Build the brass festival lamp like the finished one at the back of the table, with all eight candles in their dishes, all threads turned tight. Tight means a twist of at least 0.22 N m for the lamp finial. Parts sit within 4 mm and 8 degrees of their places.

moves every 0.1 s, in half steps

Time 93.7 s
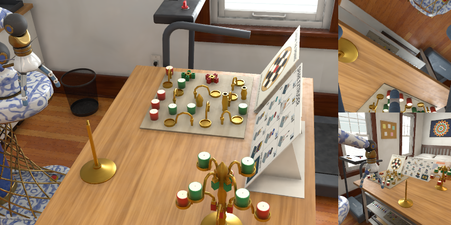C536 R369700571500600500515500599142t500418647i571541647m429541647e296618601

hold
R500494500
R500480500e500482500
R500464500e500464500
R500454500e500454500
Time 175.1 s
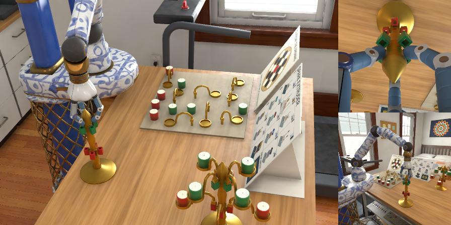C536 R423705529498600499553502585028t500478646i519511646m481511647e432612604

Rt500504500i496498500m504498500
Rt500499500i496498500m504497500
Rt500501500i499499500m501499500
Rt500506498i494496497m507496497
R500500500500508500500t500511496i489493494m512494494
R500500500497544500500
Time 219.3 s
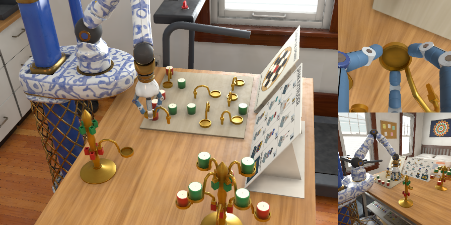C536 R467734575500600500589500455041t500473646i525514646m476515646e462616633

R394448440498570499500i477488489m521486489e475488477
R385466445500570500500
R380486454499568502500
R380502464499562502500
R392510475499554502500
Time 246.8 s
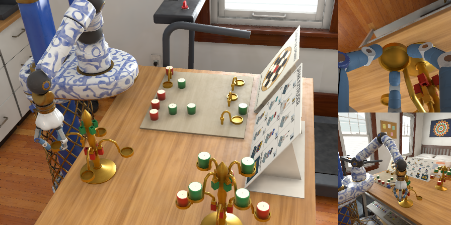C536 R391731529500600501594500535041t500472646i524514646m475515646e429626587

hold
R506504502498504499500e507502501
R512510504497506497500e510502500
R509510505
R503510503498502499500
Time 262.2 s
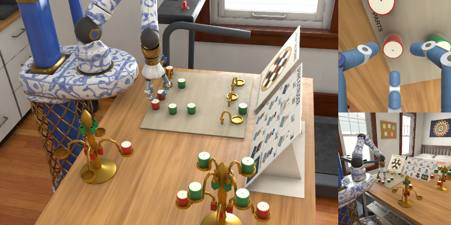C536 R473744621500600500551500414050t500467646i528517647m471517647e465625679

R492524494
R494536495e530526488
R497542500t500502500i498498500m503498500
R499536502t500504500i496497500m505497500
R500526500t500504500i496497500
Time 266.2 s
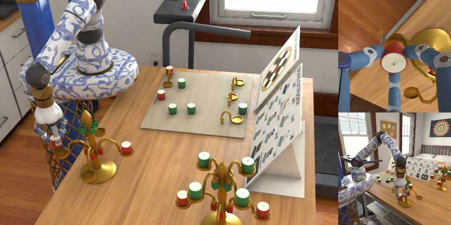C536 R392727529500600501600500497032t500475646i520512646m480511646e430625589

R515518497
hold
hold
hold
R500510497501500496500
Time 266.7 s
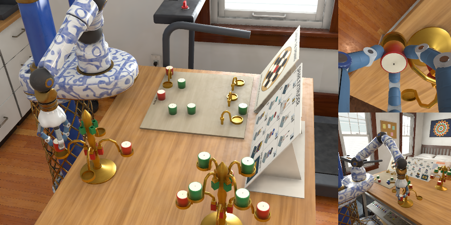C536 R394729529500600500600500497032t500475646i520512646m480511646e431625589

R497520497501500493500
R497522497499500494500
R499520502500500497500
R502516501
R500512500t500506498i492496497m508496497
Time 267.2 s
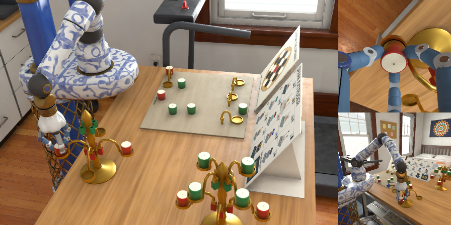C536 R394734529503600500600497497032t500475646i520512646m480511646e429628586

Rt500502499i497499499m503499499
Rt500499500i501500500m499500500
Rt500499500i501500500m499500500
Rt500498500i501501500m499501500
Rt500498500i502501500m498501500
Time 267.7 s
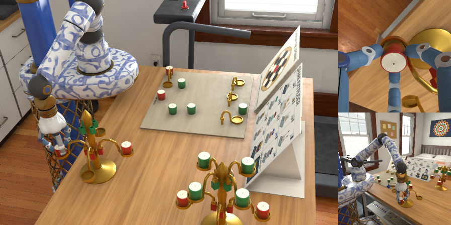C536 R394735529503600500600497497036t500472646i522513647m478512647e429628585

Rt500494500i506503500m494504500
Rt500495500
Rt500497500i504503500
hold
hold
hold
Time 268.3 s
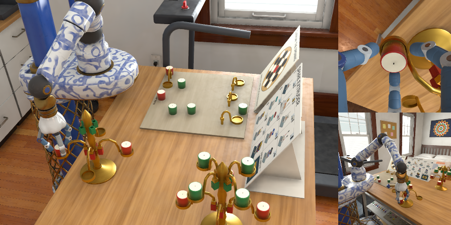C536 R394735529503600500600497497049t500467646i528516647m472516647e429628585

R497478500
R492456504i501500500m499501500
R478440511499500504500e501476524
R472436521499498507500e505470532
R510448552e517454555
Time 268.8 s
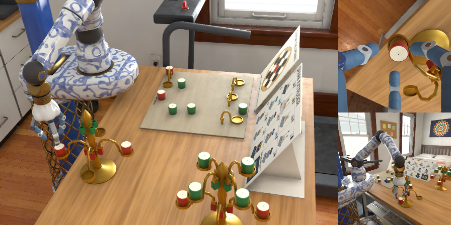C536 R390722532500600499600500498050t500467646i529516647m472517647e429622591

R553468581502496501500e528442579
R579480597502494501500e531440595
R585482599502494501500e522442603
R586482600503494500500e509446607
R586482600503494500500e493450610
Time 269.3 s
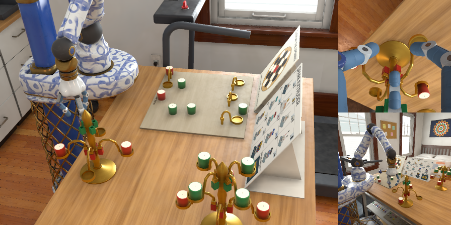C536 R410716557500600499600500503050t500467646i529516647m471517647e434607616

R586482600503494500500e473454610
R586482600503494500500e446458605
R585482602503494500500e390462589
R585484602503494500500e336476553
R585484599501494498500
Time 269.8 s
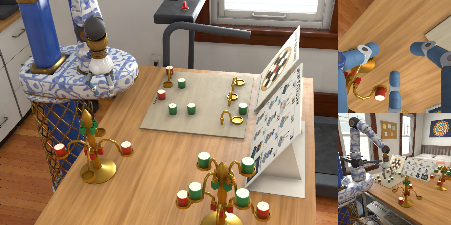C536 R430712581500600500600500508050t500467646i529516647m471517647e411597640

R584480596501494498500
R585478599
R585480602503496500500
R585480599501494498500
R585482599501494498500
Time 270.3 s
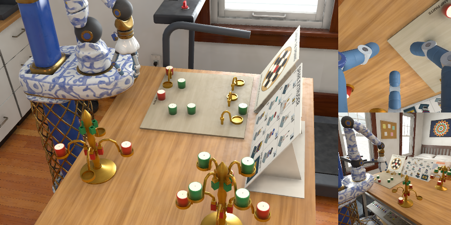C536 R454707610499600499599501513050t500467646i529516647m471517647e396597642

R586482600503494500500
R586484600504494498500
R585496599503494497500
R578516594501494498500
R559558571503496500500
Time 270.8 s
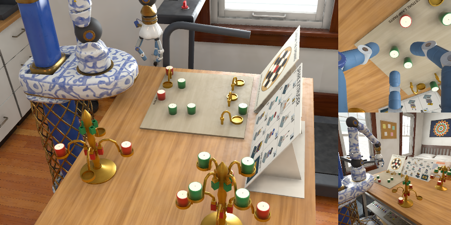C536 R475707635499600499598501519050t500467646i529516647m471517647e408596645

R536600545
R515620520
R505618507
R500604500
R498586499
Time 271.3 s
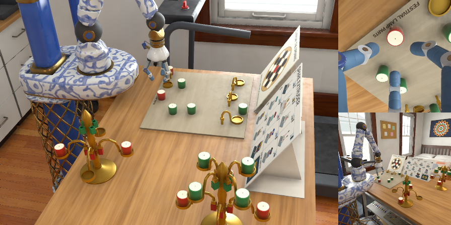C536 R478736638499600500598501519050t500467646i529516647m471517647e438601651

R500564500
R500544500
R497524500
hold
R500500500
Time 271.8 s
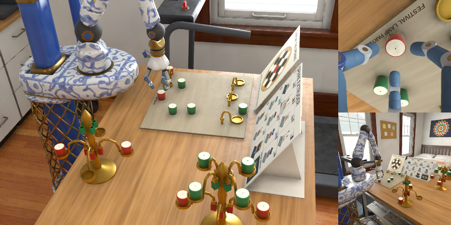C536 R478744639500600500598500519050t500467646i529516647m471517647e449606650

hold
hold
hold
R500514500
R500528500
R500538500
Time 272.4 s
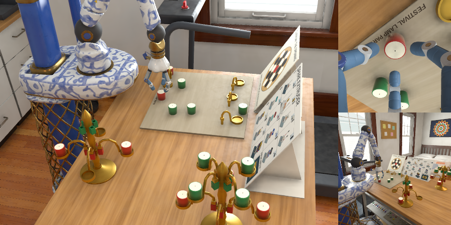C536 R478747639500600500598500519050t500467646i529516647m471517647e452608649

R500538503t500502501i497498500m503498500
R499532502t500504501i495497500m505497500
R500522500t500505500
R500512500t500506500i495497500m505497500
Rt500506500i495497500m505497500
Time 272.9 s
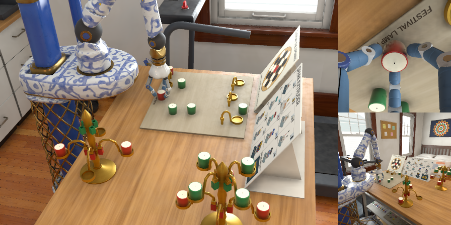C536 R478754639500600500598500519039t500473647i524514647m476514647e459613646

Rt500506500i495497500m505497500
Rt500503500i498499500m505497500
Rt500504498i496498498m504497498
Rt500507497i491495496m508495496
Rt500510496i487493494m512493494
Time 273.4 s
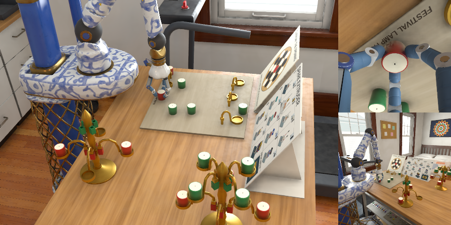C536 R478754639500600500598500519032t500476647i521512647m479512647e459613645

Rm512493494
R500496497
R499480489500498500500i489493495
R498462477
R493456448500496500500
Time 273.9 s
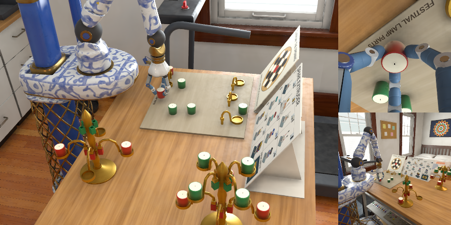C536 R478750636500600500598500519032t500476647i521512647m480512647e455610645

R488456419500492500500e459476475
R487454395500492500500e456478465
R486450383500490500500e455482461
R483448378499490502500e459486462
R480448376497490500500e464490465
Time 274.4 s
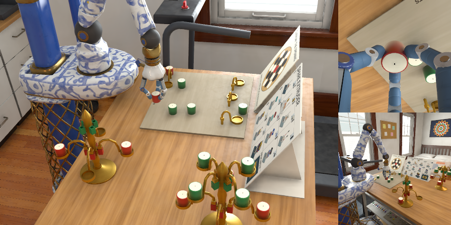C536 R474736606500600501596500528032t500476647i521512647m480512647e443605636

R471450376497490500500e469492465
R457456378499490502500e473496463
R441464383499488502500e475500464
R425472393499488502500
R409482406500488500500
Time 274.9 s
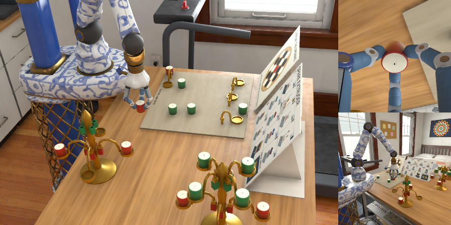C536 R459726576500600501592500538032t500476647i521512647m480512647e435604626

R397494417500490500500
R389504431497490500500
R387510445497490500500
R396512460499490502500
R414510469499492502500
